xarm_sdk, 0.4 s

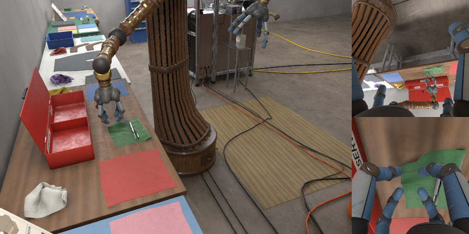R 80 -877 922, 1 1 -100, 99 10 1, 56, tips 0 -38 179, 37 0 178, 0 37 179, -38 0 179. L 560 -263 1241, -29 -18 -94, 94 -22 -25, 195, tips 0 110 179, 146 0 157, 0 -110 179, -146 0 157. Base. Camera 984 -1693 1599, -46 73 -51, 86 51 -3
right.set_servo_cartesian([80.2, -877.2, 922.3, 179.5, -0.4, 96.0])
right.set_gripper_position(242)
right.move_thumb(0.0, -37.8, 179.0)
right.move_index(37.5, -0.2, 178.4)
right.move_middle(-0.3, 37.5, 178.6)
right.move_ring(-37.6, -0.1, 178.6)
left.set_servo_cartesian([560.4, -262.6, 1240.7, -165.2, 13.8, 80.4])
left.set_gripper_position(850)
left.move_thumb(0.0, 109.7, 178.9)
left.move_index(146.0, 0.0, 157.4)
left.move_middle(0.0, -109.8, 178.8)
left.move_ring(-146.0, 0.0, 157.4)
base.move(0.0, 0.0, 0.0)

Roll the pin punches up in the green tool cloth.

right.set_servo_cartesian([73.2, -868.6, 923.4, 179.9, 0.0, 96.0])
right.set_gripper_position(262)
right.move_thumb(0.0, -40.2, 179.0)
right.move_index(40.1, -0.2, 178.5)
right.move_middle(-0.3, 40.1, 178.6)
right.move_ring(-39.3, -0.1, 178.6)
left.set_servo_cartesian([560.6, -262.8, 1240.6, -165.3, 13.8, 80.4])
left.move_index(145.7, 0.0, 158.2)
